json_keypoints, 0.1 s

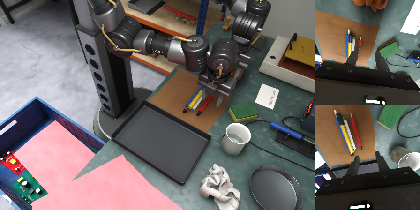R 515 -112 129, 0 8 -100, 100 -1 0, 46. L 515 29 131, 0 -9 -100, 100 0 0, 46. Base. Camera 637 -634 741, -35 51 -79, 83 56 0
{"right": {"points": [514.1, -121.8, 248.3, 481.7, -111.5, 128.5, 547.6, -111.9, 128.8]}, "left": {"points": [515.0, 39.3, 250.6, 548.2, 29.0, 131.1, 481.8, 29.2, 131.1]}, "base": [0.0, 0.0, 0.000]}

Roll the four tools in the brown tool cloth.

{"right": {"points": [514.1, -121.8, 226.1, 481.7, -111.6, 106.4, 547.6, -111.9, 106.6]}, "left": {"points": [514.1, 39.5, 228.3, 547.5, 29.1, 108.8, 481.0, 29.3, 108.7]}, "base": [0.2, 0.0, 0.000]}
